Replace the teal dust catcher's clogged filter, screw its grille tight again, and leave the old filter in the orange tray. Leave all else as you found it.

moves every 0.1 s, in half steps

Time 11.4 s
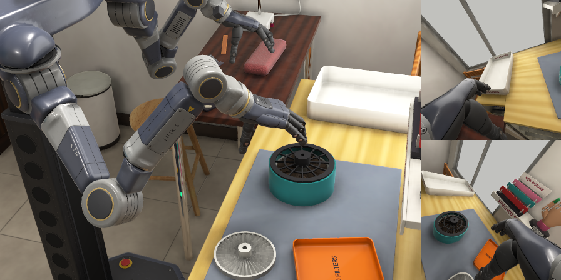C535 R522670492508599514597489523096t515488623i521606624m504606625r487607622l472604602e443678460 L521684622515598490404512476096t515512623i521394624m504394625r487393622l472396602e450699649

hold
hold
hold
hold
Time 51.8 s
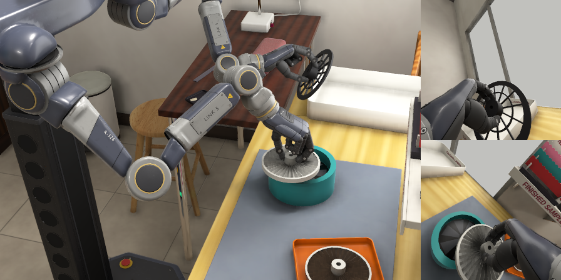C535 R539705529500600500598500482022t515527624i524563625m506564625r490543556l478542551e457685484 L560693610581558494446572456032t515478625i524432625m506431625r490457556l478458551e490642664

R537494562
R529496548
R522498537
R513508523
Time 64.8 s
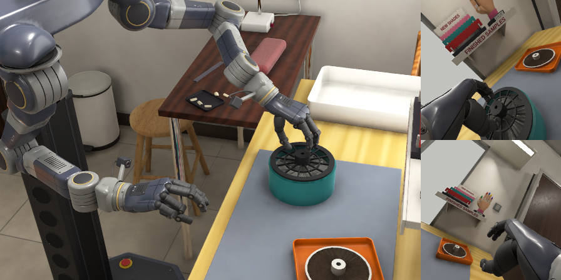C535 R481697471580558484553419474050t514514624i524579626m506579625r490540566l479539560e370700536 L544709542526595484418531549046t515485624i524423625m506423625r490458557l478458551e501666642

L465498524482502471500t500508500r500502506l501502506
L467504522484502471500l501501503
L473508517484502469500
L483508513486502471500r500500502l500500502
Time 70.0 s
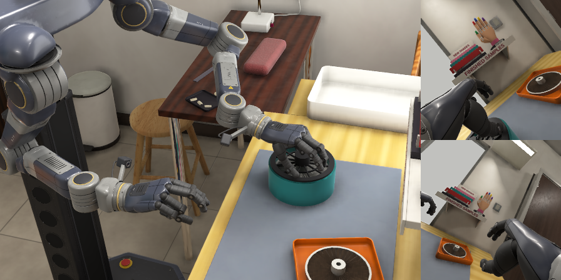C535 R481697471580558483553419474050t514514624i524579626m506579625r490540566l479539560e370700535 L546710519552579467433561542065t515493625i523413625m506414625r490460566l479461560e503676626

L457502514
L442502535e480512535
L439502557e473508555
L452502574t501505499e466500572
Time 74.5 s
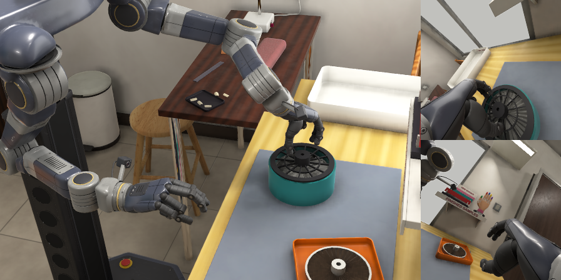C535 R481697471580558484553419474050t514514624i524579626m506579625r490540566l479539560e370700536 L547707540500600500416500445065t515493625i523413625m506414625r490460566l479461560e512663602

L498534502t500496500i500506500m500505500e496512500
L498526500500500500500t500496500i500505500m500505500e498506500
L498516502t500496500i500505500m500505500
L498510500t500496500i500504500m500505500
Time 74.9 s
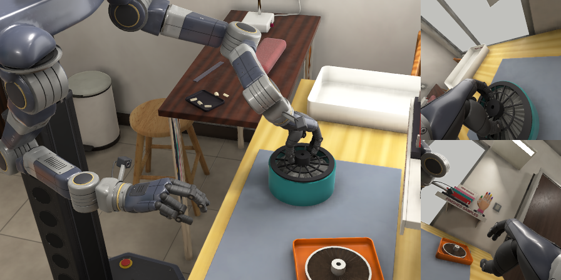C535 R481697471580558484553419474050t514514624i524579626m506579625r490540566l479539560e370700535 L547714540500600500417500445052t515488625i523421625m506421625r490460566l479461560e512665602

Lt500496500i500504500m500505500
L498502502t500496500i500504500m500505500
L498500502t500496500i500504500m500505500
Lt500495500i500504500m500504500
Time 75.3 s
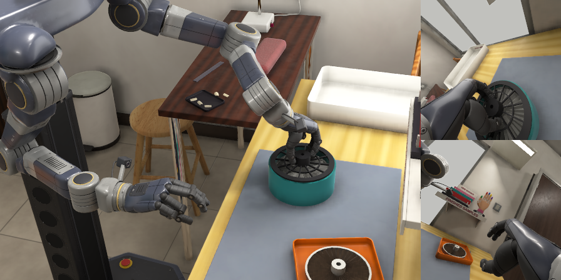C535 R481697471580558484553419474050t514514624i524579626m506579625r490540566l479539560e370700535 L547715540500600500417500445040t515483625i523427625m506428625r490460566l479461560e511666602

L498502500t500495500i500504500m500505500
L498504500t500495500i500499500m500502500
L498508500500506500500t500499500i500499500m501500500
L496512500500512500500t500494499i500503500m500503499r500500499l500500499
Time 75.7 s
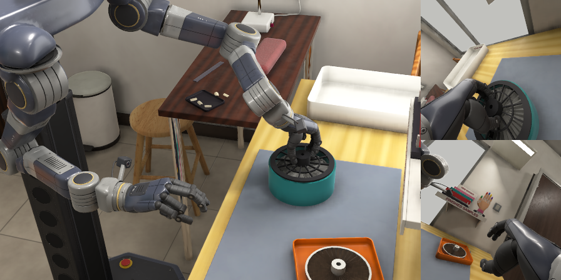C535 R481697471580558484553419474050t514514624i524579626m506579625r490540566l479539560e370700535 L547716540500600500416500446036t515479625i523427625m506430625r490460566l479461560e511666603

L498508500500522500500t501488497i500507499m500507498r500500497l500500497
L498506500500536502500t501483496i499509498m500508497l501500497
L498506500500560502500r500500497e501494558
L498506500500578502500t500483496i499509498m500508497r500500497l501499497
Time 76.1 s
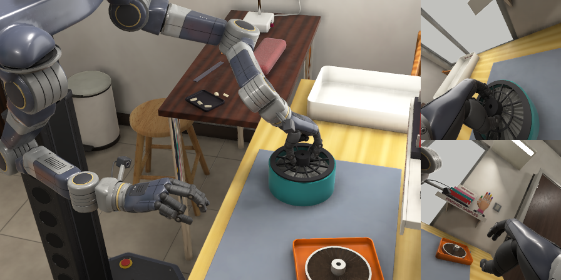C535 R481697471580558484553419474050t514514624i524579626m506579625r490540566l479539560e370700535 L547717540501600500404501471033t516478624i523429625m506431625r490460563l479461557e511666610

L498506500500586502500i500508499m500508498e493488586
L496506500500586502500r500500497l500500498
L496506500500576502500r500499497l500500498e488486569
L496506500500562502500
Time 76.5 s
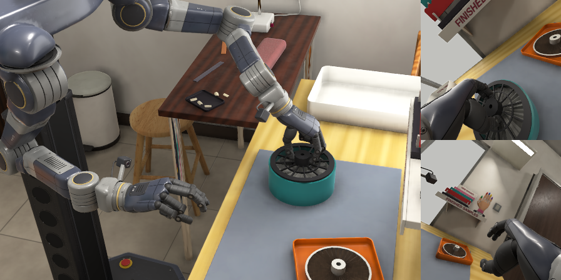C535 R481697471580558484553419474050t514514624i524579626m506579625r490540566l479539560e370700535 L547717540501600500405501531032t515478624i524429625m506431625r490460559l479461554e510663627

L496506500500536502500t501483496r500499498l500499498
hold
L496506500502504500500
Lr500499499l500499499
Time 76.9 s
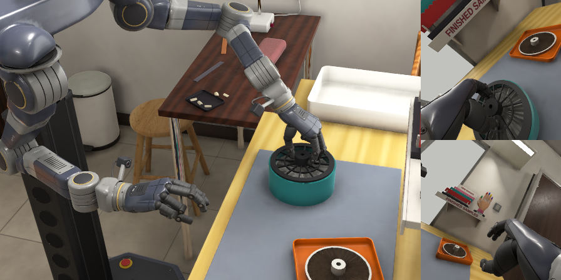C535 R481697471580558483553419474050t514514624i524579626m506579625r490540566l479539560e370700535 L547717540501600499411501546032t515478624i524430625m506431625r490459558l479460552e509662630

hold
L496506500500502502500
L496508500500516502500r499499499l500499499
L498508502502532502500
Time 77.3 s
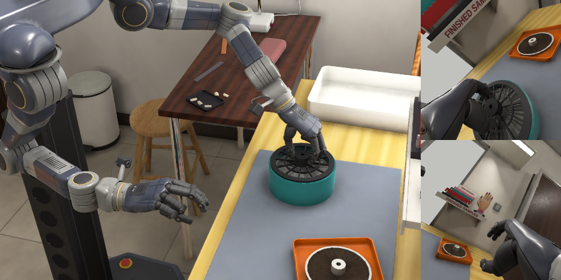C535 R481697471580558483553419474050t514514624i524579626m506579625r490540566l479539560e370700535 L547717540501600499414501550032t515478624i524430625m506431625r490458557l478459551e508662631

L498510502502546502500e499480520
L498510502502550502500
L498508502502534502500
hold
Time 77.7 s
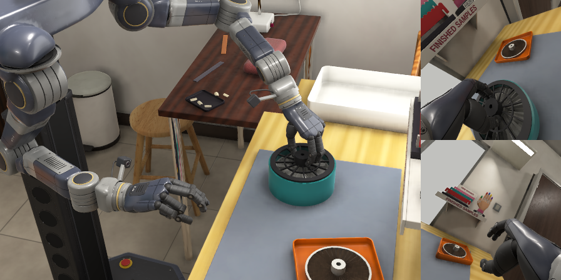C535 R481697471580558483553419474050t514514624i524579626m506579625r490540566l479539560e370700535 L547717540500600499432501574032t516478624i524430625m506431625r490458556l478458551e508658635

hold
hold
L496510502504516500500
L498510502504532500500
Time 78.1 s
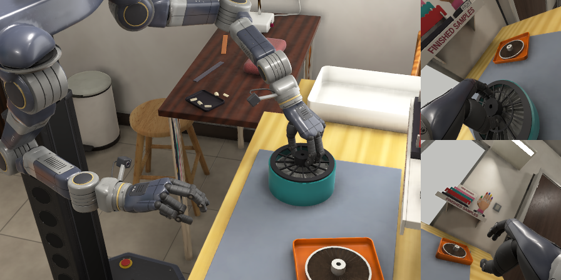C535 R481697471580557483553419474050t514514624i524579626m506579625r490540566l479539560e370700535 L547717540501600499437501577032t516478624i524430625m506431625r490458556l478458551e508658636

L498510502502546502500
L498510502502552502500
L498510502502534500500
hold
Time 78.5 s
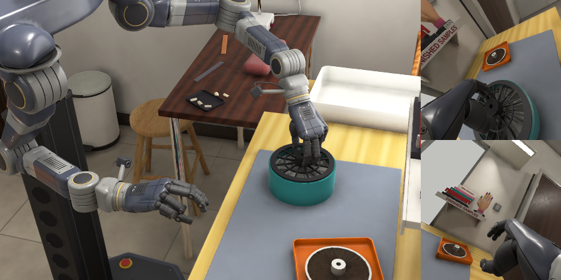C535 R481697471580558483553419474050t514514624i524579626m506579625r490540566l479539560e370700535 L547717540500600499462501593032t516478624i524430625m506432625r490458556l478458551e508658636

hold
hold
L498510502504518500500
L498510502504534500500e505504486
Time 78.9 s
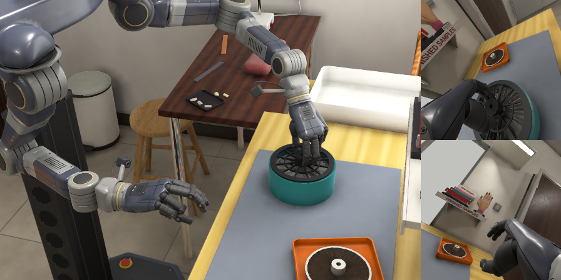C535 R481697471580558483553419474050t514514624i524579626m506579625r490540566l479539560e370700535 L547717540501600499468501595032t516478624i524430625m506432625r490458556l478458551e508659635

L498510502504546500500
L498510502502552500500
L498510502502536500500
hold
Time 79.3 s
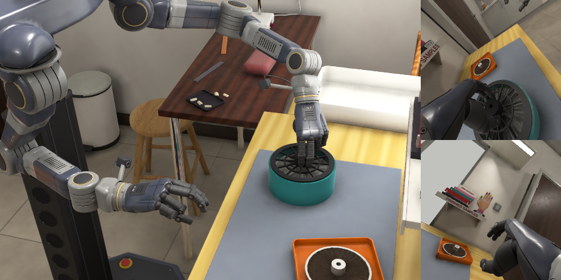C535 R481697471580558483553419474050t514514624i524579626m506579625r490540566l479539560e370700535 L547717540500600498498502600032t517478624i524430625m506432625r490458556l478458551e509661631

hold
hold
L498500502504496500500
L498490502504490500500
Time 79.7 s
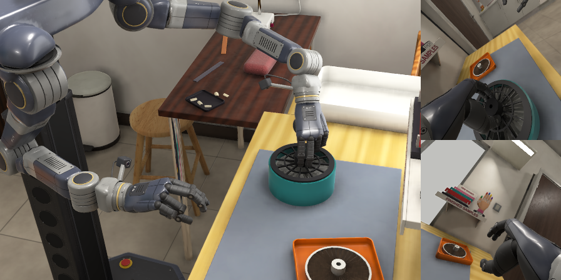C535 R481697471580558483553419474050t514514624i524579626m506579625r490540566l479539560e370700535 L547717540500600499497501600032t516478624i524429625m506431625r490458556l478458551e509661631

L498490502
hold
hold
L498490502500498500500t500492498i499504499m500504498
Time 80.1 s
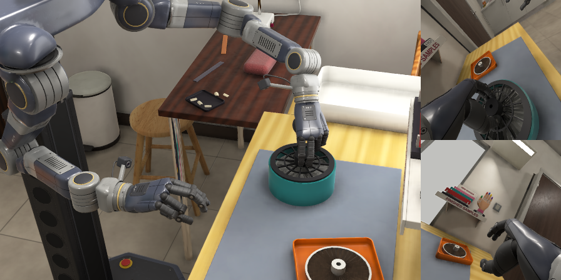C535 R481697471580558484553419474050t514514624i524579626m506579625r490540566l479539560e370700536 L547716540500600500494500600032t515477624i524429625m507431625r490458556l478458551e509660632

L498492502500496500500t500501500i500501500m500501500
L498492502500492500500t500502500i500499500m500499500
L498494502500486500500t500503500i500498500m500498500
L496498502500470500500t500504500i500497500m500497500e501480512
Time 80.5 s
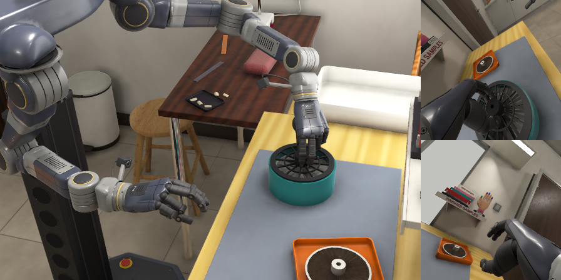C535 R481697471580558483553419474050t514514624i524579626m506579625r490540566l479539560e370700536 L547715540500600500488500599037t515479624i525427626m507428626r490458556l478458551e509659633

L496500500500454500500t500505500i500495500m500493500r500501502l500501501
L496500500500442500500m500495500r501503503l501503503e499484512
L496500500500434500500i499498500r500501506l500501504
L496500500500430500500r500501504l501501503
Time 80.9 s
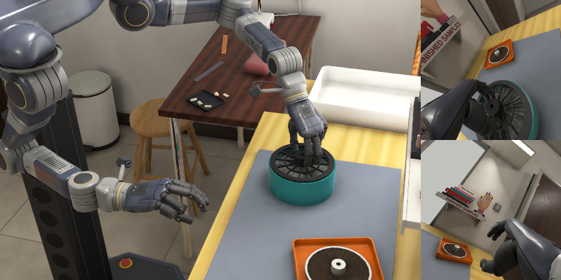C535 R481697471580558484553419474050t514514624i524579626m506579625r490540566l479539560e370700535 L547715540500600500449500586046t515484624i524423626m507423626r490460560l478460554e508655636

L498500498500426500500r500500503l500499504
L498498498500422500500r500500502l501501504
L500498498500416500500r500500502l501501504
L500498498500408500500r500500502
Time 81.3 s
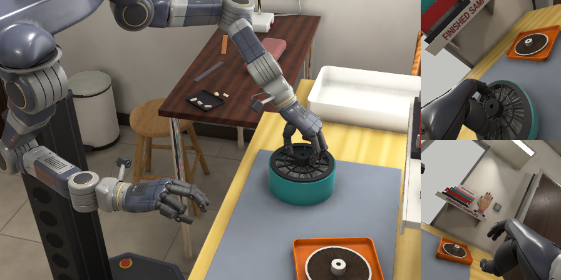C535 R481697471580558483553419474050t514514624i524579626m506579625r490540566l479539560e370700535 L547715540499600500410499544047t515484624i524423626m507423626r490460563l479461558e510658630

L498500500500402498500r500500502l500500501e516518417
L498500500502400498500r500500502
L498498500502402500500e507516400
L496500500500402502500
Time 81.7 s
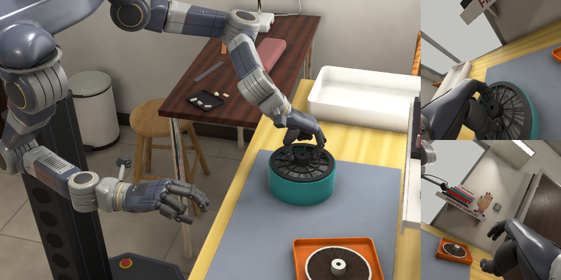C535 R481697471580558483553419474050t514514624i524579626m506579625r490540566l479539560e370700535 L547715540500600500404500473047t515484624i524423626m507423626r490460566l479461559e513662611

L496500502500410502500e497508412
L494502502502424500500
L496500502502452500500
hold
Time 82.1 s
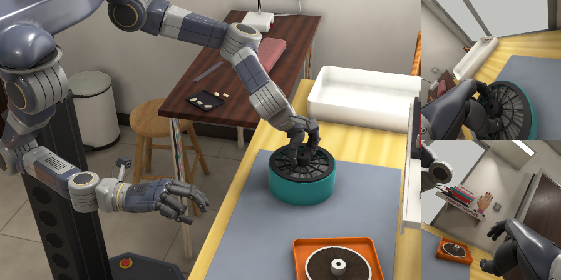C535 R481697471580558484553419474050t514514624i524579626m506579625r490540566l479539560e370700535 L546715540500600500432500427047t515484624i524423626m507423626r490460566l479461559e511664596

L498498502500496500500
hold
Lt500498500i500502500m500503500
L500490500t500495500i500505500m500506500
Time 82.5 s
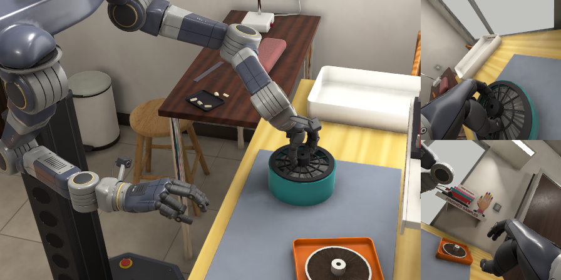C535 R481697471580558483553419474050t514514624i524579626m506579625r490540566l479539560e370700535 L546715540500600500433500426046t515484624i524423626m507423626r490460566l479461559e511664596

L500476500i500505500
L498484500t500495500i500505500m500506500
L498506502t500496500i500506500m500506500
L498516502t500496500i500506500m500501499
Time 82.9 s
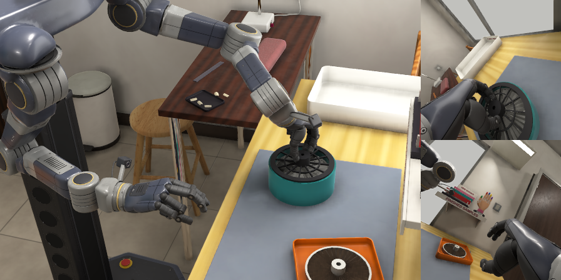C535 R481697471580558484553419474050t514514624i524579626m506579625r490540566l479539560e370700535 L547713540500600500433500426035t515479624i524429626m507430626r490460566l479461559e512663596

L498514500i500502500m500503499
L498510500t501489498i499504499m499505498r500500498l500500498
Lt501483496i499507498m499509498r500500497l501500497
L498506500t502482496i499508498r500500497
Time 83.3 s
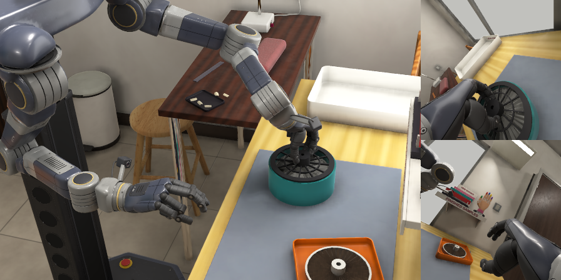C535 R481697471580558484553419474050t514514624i524579626m506579625r490540566l479539560e370700535 L547715540500600500433500426033t515478624i524430626m506430625r490460564l479461558e511664596

Lt502482496i499509498m500510498r500500497l501499497
L498508502m500510497r500500497
L498510502r500500497l500500498
L496514500500504500500r500500497l500500498
L496518500500508502500
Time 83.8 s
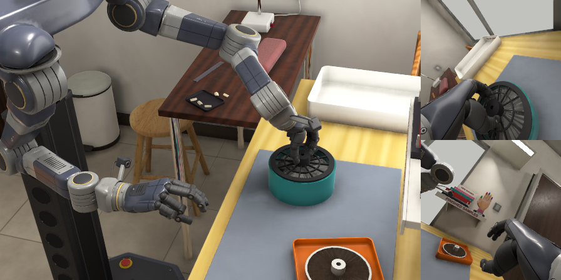C535 R481697471580557484553419474050t514514624i524579626m506579625r490540566l479539560e370700535 L547715540501600500432501427032t515478624i524431626m506431625r490460560l479460554e511664596

L498520500500518502500t501482496r500499498l500499498e501502516
L498518500500532502500e504498530
L498518500500550502500e504502546
L496518500500564502500m500508498r500499499l500499499e503500560
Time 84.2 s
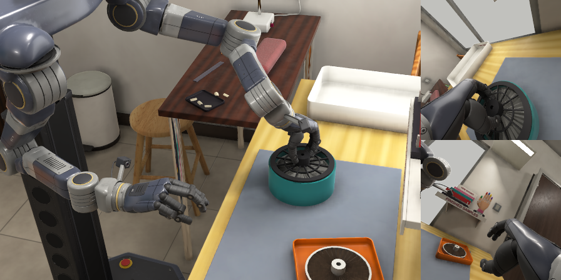C535 R481697471580557484553419474050t514514624i524579626m506579625r490540566l479539560e370700535 L547715540501600500417501444032t516479624i524431625m506432625r490459558l479459552e512663602

L496516500500570502500e500500568
L496516500500574502500e498496572
L496516500500574502500m500509498r499499499l500500499e496492574
L496514500500574502500e492492572
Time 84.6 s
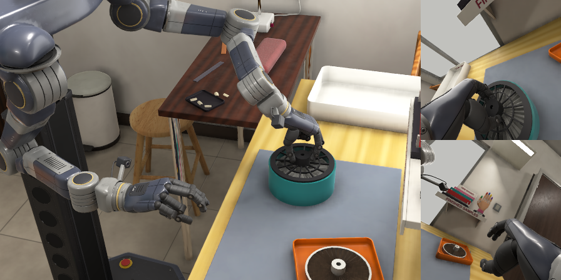C535 R481697471580557484553419474050t514514624i524579626m506579625r490540566l479539560e370700535 L547716540500600500400500493032t518479624i523431625m505433624r490458557l478458551e512661617

L494512500500570500500e489494563
L494510498500564500500t496482496i499509498m501506499r500499499e489492555
L494510498500546500500t493482496
hold
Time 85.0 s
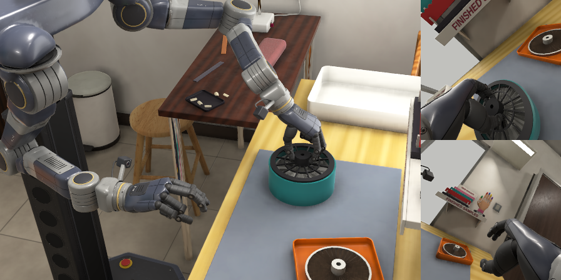C535 R481697471580558484553419474050t514514624i524579626m506579625r490540566l479539560e370700535 L547716540501600500406501535031t522478624i523431626m505434625r490457556l478458551e511659628

L494508498500508502500t490483496m501506498
hold
Lt489483495
hold
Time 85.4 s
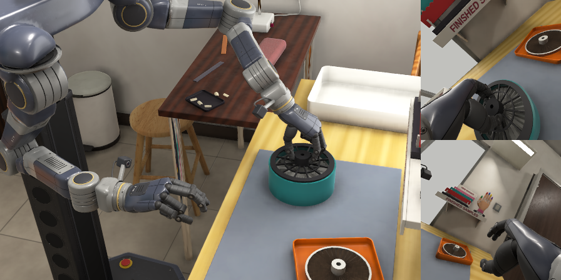C535 R481697471580558483553419474050t514514624i524579626m506579625r490540566l479539560e370700535 L547716540500600500407500537031t521478624i523431626m505434625r490457556l478458551e510659628

L494508498500512500500t488483495
L496510500500526500500
L496510500500534502500
L496510500502534502500
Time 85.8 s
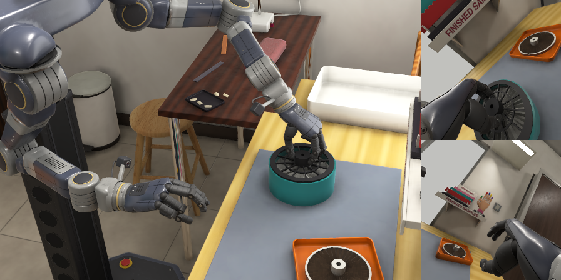C535 R481697471580557483553419474050t514514624i524579626m506579625r490540566l479539560e370700535 L547717540501600499413501549031t520478624i523431626m505434624r490457556l478458551e510658631

L496508500502524500500
hold
hold
L496510500500518502500e500492506
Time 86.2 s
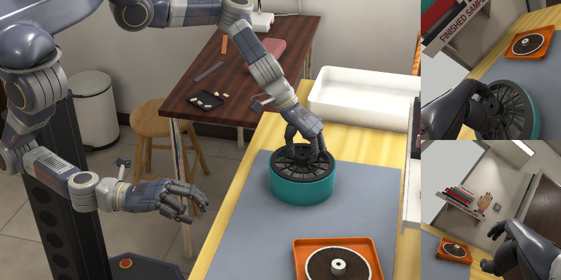C535 R481697471580558483553419474050t514514624i524579626m506579625r490540566l479539560e370700535 L547717540501600500417501556031t520478624i523431626m505434624r490457556l478458551e509658633

L496510500500532502500
L496510500500536502500
L496510498500532502500
L492510498502520500500m501503499
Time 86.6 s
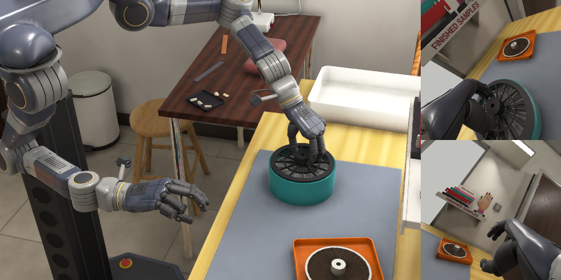C535 R481697471580558483553419474050t514514624i524579626m506579625r490540566l479539560e370700535 L548717541500600499431501572030t515478624i523430626m505435624r490457556l478458551e509655635

hold
hold
hold
L492510498500518502500
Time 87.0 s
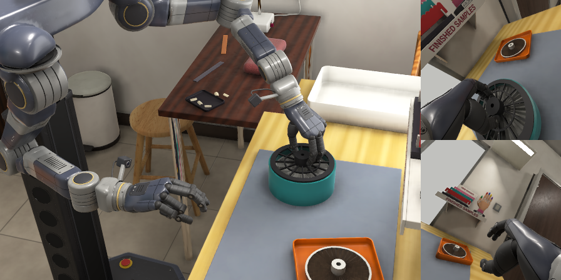C535 R481697471580558483553419474050t514514624i524579626m506579625r490540566l479539560e370700535 L548717541501600500433500574031t515478624i523430626m506434624r490457556l478458551e509655635

L492510498500532502500
L492510498500534500500e500496502
L492510496500532500500
Lt499488497i501512497
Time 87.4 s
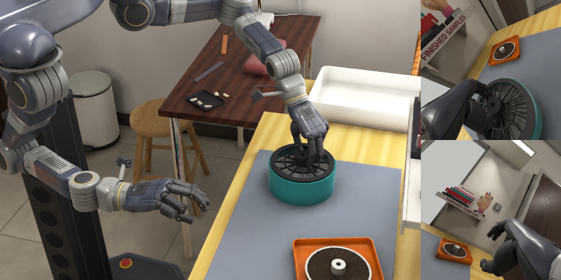C535 R482697471580558483553419474050t514514624i524579626m506579625r490540566l479539560e370700535 L549717541501600500449500586027t511475623i522429626m506436623r490457556l478458551e509654636

L486508495500510502500i501510498m500502500
hold
Lt499487497i501511497
L486508495500502502500t499490498i501508498
